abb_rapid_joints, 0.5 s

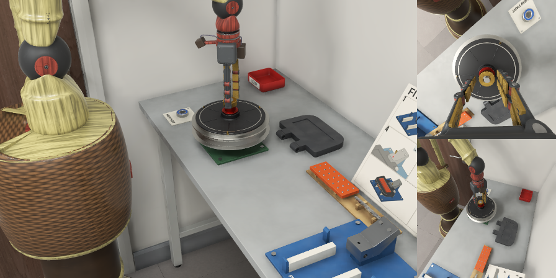R joints -5 8 31 104 0 38 29, 519 43 167, -1 -1 -100, 39 92 -1, 55. Torso joints 266. Base. Camera 192 -1284 874, 16 83 -53, 97 -22 -5
MoveAbsJ [-5.0,7.9,30.6,103.8,-0.3,38.0,28.5], vmax, fine, tool0;
g_MoveTo 55.0;
Set_torso [266.4];
Set_base [0.0,0.0,0.0];

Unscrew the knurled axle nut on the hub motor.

MoveAbsJ [-5.1,8.0,30.7,103.8,-0.2,37.7,29.0], vmax, fine, tool0;
g_MoveTo 1.6;
Set_base [0.1,0.2,0.0];
